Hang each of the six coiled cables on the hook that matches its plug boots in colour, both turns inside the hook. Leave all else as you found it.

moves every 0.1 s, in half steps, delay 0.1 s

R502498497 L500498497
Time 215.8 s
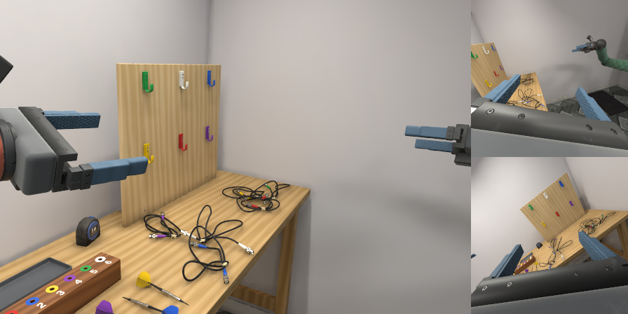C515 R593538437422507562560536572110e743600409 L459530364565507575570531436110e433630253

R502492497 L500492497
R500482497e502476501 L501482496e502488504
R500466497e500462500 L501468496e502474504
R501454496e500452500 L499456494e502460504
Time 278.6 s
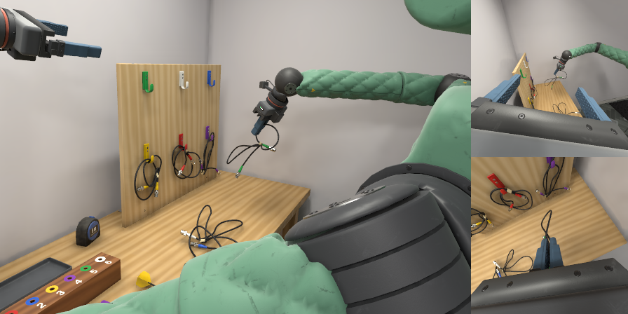C515 R515562548458584535564499577005e664518521 L420498431559507581575531442110e405597318

R462454463503462502500
R456454461505464503500
R448452459510462504500e459480510
R442452457514462504500e452476510
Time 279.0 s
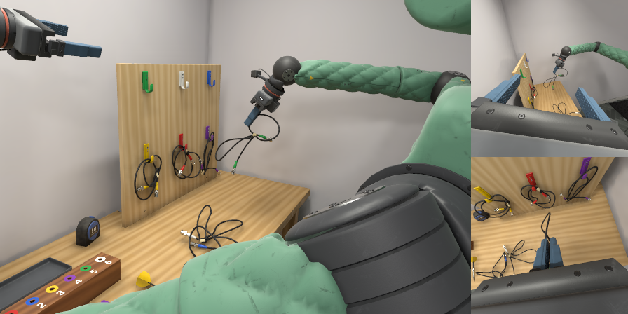C515 R507554541449583524540498592005e661516522 L421498431559507581575531442110e405597318

R438448455516464505500e449476511
R438450455515464507500e444480510
R438450455515464507500
R440452456515464507500
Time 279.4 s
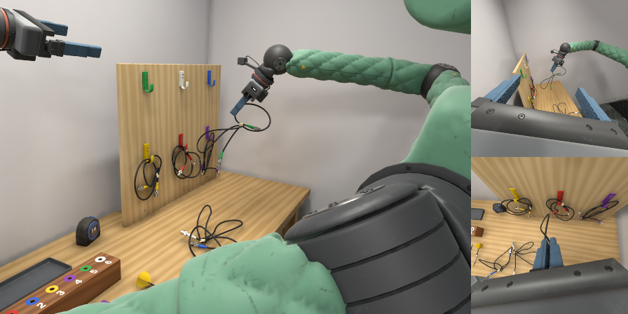C515 R493543531440578517511488599005e651510523 L420498431559507581575531442110e405597318

R438448455516462508500
R440452456516464505500
R438452455516464505500e435482507
R438450455515464507500e433482506
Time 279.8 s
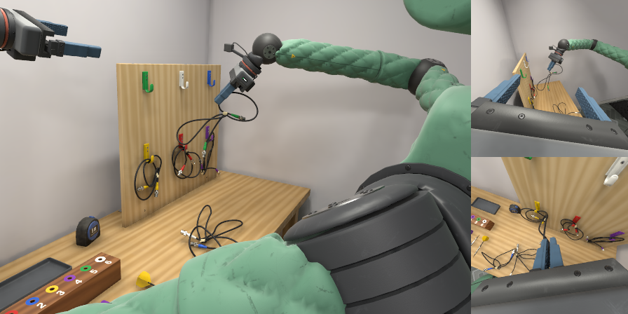C515 R479533522434575509486476596005e640506525 L420498431559507581576531442110e405597318

R441450455515464507500
R441452455515464507500
R442452457515464507500
R442450457515464507500
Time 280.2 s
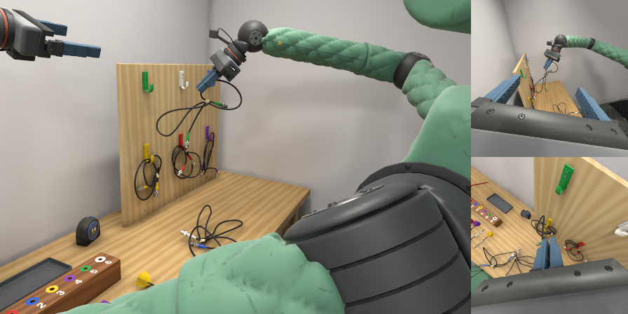C515 R466524513430572499463465586005e628504526 L420498431559507581576531442110e405597318

R442452457516464505500e425494501
R441454459517464506500e421494499
R443460470516464508500e420504500
R446470481515464507500e423516502
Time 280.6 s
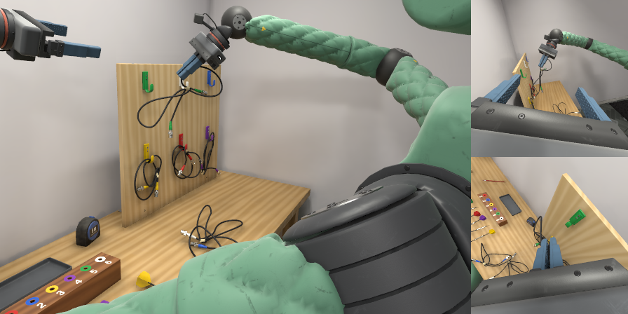C515 R455516506429570490446456571005e617502525 L420498431559507581576531442110e405597318

R454480495513468506500e431520502
R463490503511474505500
R477492507507480504500
R487496506505488503500
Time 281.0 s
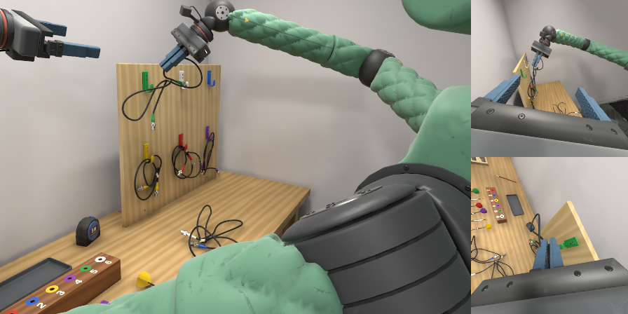C515 R443512505431569479432447551005e604504526 L420498431559507581576531442110e405597318

R496496502503494502500
hold
R503496499
hold
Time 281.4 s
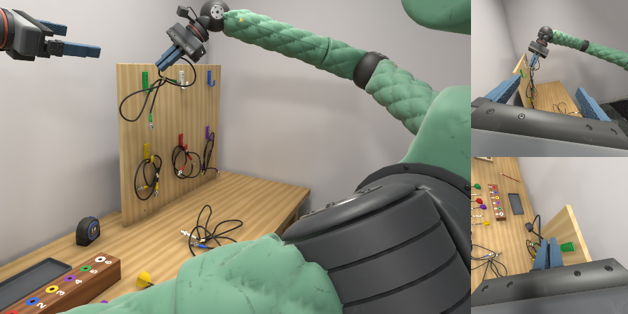C515 R442512505431569478431445547005e603505526 L420498431559507581576531442110e405597318

hold
hold
R506498501
R508498502
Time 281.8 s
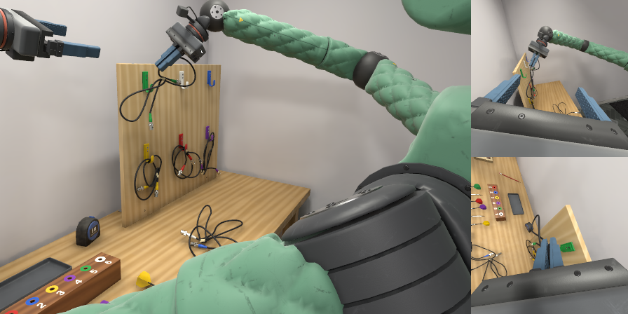C515 R442512505431569478431445547005e603505526 L420498431559507581576531442110e405597318

hold
hold
hold
hold
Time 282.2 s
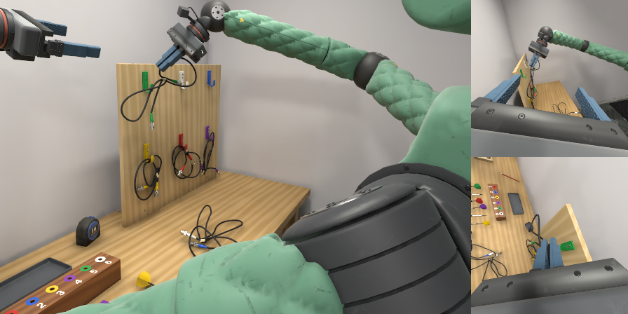C515 R442512506431569478431445547005e603505526 L420498431559507581576531442110e405597318

hold
hold
hold
hold
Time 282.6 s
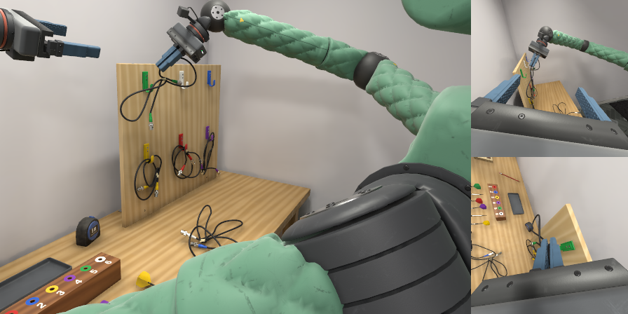C515 R442512506431569478431445547005e603505526 L420498431559507581576531442110e405597318

hold
hold
hold
hold
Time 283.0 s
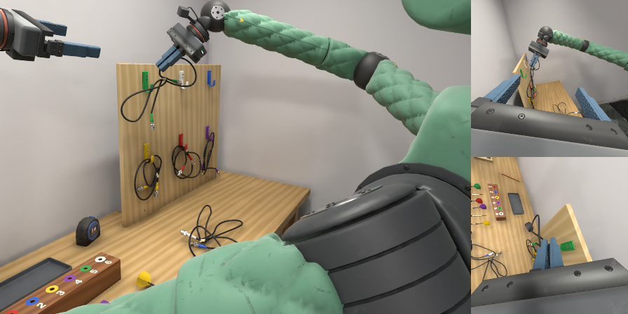C515 R442512506431569478431445547005e603505526 L420498431559507581576531442110e405597318

hold
hold
hold
hold
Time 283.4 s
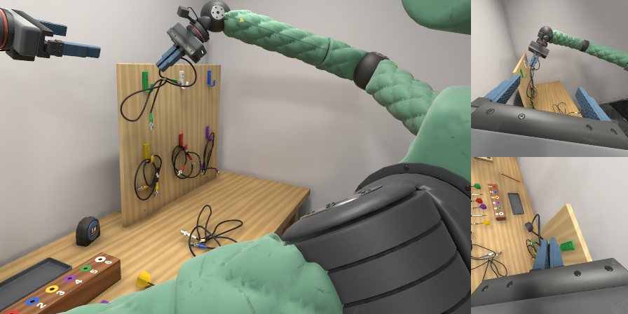C515 R442512506431569478431445547005e603505526 L420498431559507581576531442110e405597318

hold
hold
hold
hold
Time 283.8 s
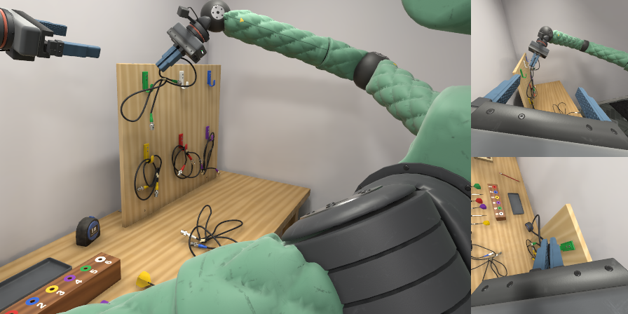C515 R442512506431569478431445547005e603505526 L420498431559507581576531442110e405597318

hold
hold
hold
hold
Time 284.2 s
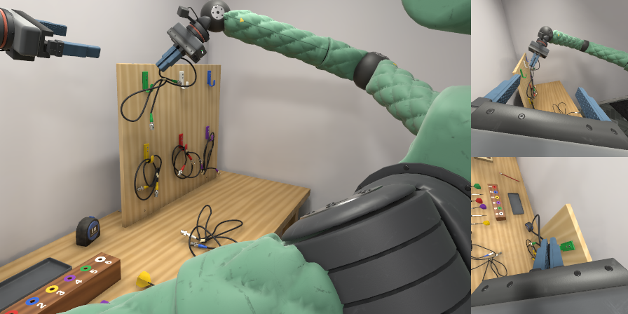C515 R442512506431569478431445547005e603505526 L420498431559507581576531442110e405597318

hold
R493492500
R481488505
R467488508
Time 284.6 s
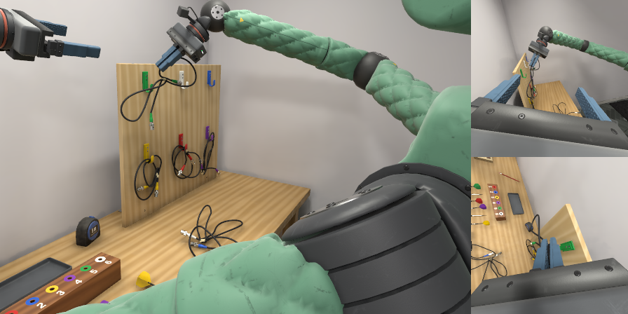C515 R442511506431569478431445547005e602505526 L420498431559507581576531442110e405597318

R461492514
R469498516
R482504517
R499510513
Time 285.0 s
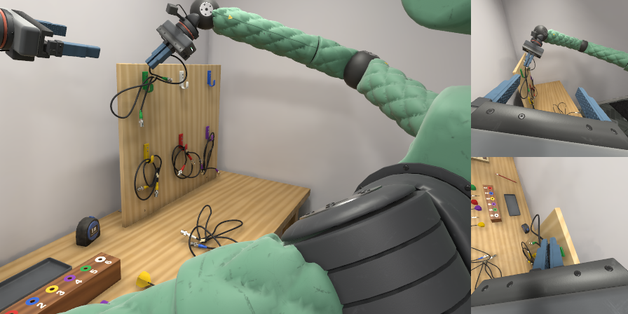C515 R433511509431569478430446547005e594505525 L420498431559507581576531442110e405597318

R505516508
R505518503
R503520499
R502524501e489516503
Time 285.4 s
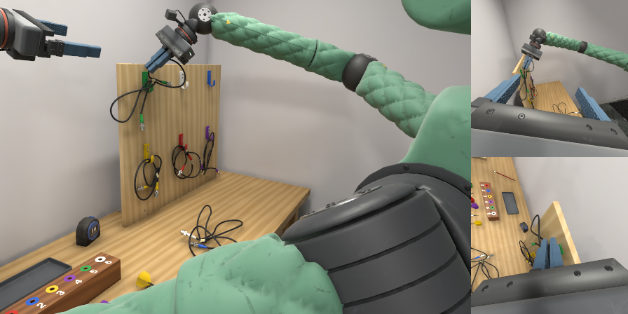C515 R433515510431569478431445547005e595508525 L420498431559507581575531442110e405597318

R502524501e489516503
R502518501e487516502
R502512501
R503506502
